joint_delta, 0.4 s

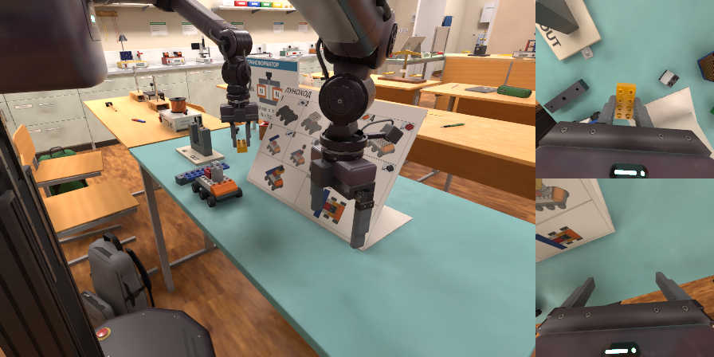R joints 85 59 -106 99 -71 -5 129, 457 -303 112, 0 0 -100, 0 -100 0, 110. L joints 95 40 -122 101 -60 -3 44, 453 200 94, 1 0 -100, 96 -27 1, 31. Torso joints 769. Base. Camera 190 -657 402, 34 83 -44, 92 -39 -2

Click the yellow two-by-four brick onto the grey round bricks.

R496498498496505498498500 L538420508626481486365470 T504 B500500500
